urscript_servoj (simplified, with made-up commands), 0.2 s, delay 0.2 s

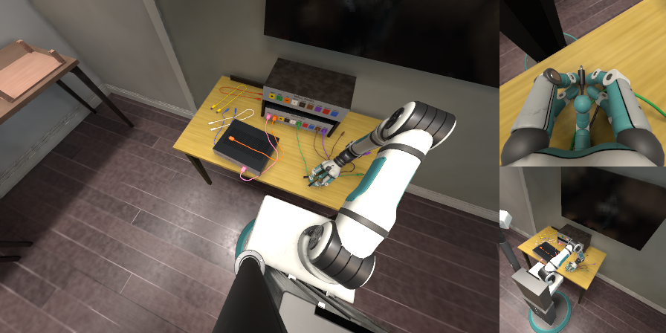R joints 12 62 96 -162 -66 153, 417 -4 774, -59 41 -69, 80 16 -58, 23, tips 0 -22 147, 21 -7 146, 10 11 145, 12 -17 93, -13 -6 145. Torso joints 713. Base. Camera -1 208 1637, 39 16 -91, 37 -93 0
servoj([0.2094, 1.0824, 1.6832, -2.8312, -1.1560, 2.6704])
rq_move(219)
set_thumb([0.000, -0.022, 0.147])
set_index([0.021, -0.007, 0.146])
set_middle([0.010, 0.011, 0.145])
set_ring([0.012, -0.017, 0.093])
set_little([-0.013, -0.006, 0.145])
set_torso([0.713])
set_base([0.000, 0.000, 0.0000])

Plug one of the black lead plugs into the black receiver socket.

servoj([0.2017, 1.0741, 1.7170, -2.8207, -1.1310, 2.6657])
rq_move(211)
set_middle([0.010, 0.020, 0.148])
set_ring([0.012, -0.017, 0.094])
set_little([-0.021, -0.003, 0.148])
set_base([0.000, 0.000, 0.0001])
